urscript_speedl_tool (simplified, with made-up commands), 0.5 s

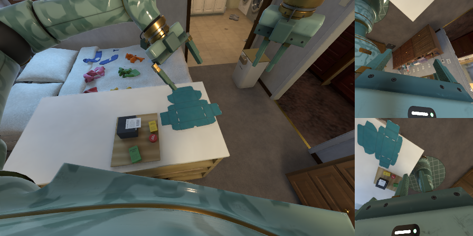R 246 227 336, 0 100 -1, 78 -1 -63, 28. L 27 264 343, 59 77 -24, 67 -31 67, 110. Base. Head 9 56. Camera 774, 0 83 55, 100 0 0

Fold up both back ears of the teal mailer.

right: speedl(in_tool([0.000, 0.000, 0.000, 0.00, 0.00, 0.00]), a=5)
right: rq_move(190)
left: speedl(in_tool([0.121, -0.078, -0.114, 0.53, 0.74, 0.45]), a=5)
left: rq_move(0)
set_base([0.000, 0.000, 0.000])
set_head([0.00, 0.00])
